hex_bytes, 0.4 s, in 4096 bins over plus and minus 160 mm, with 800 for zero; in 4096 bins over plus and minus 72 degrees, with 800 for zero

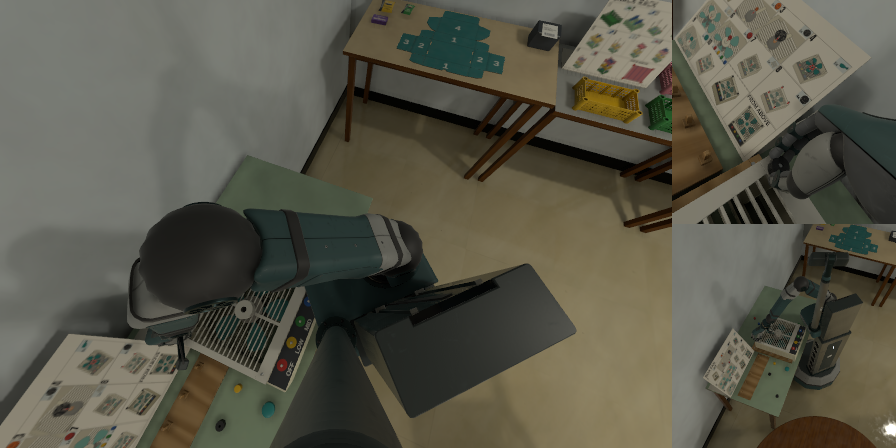R -432 699 -68, 1 99 -16, -100 0 -8, 14, tips 10 32 124, 24 58 125, 7 64 125. Base. Camera 1573, 0 93 36, 100 0 0

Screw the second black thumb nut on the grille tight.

802803800800800800C7B75C65289A81E89682581690D856800800800
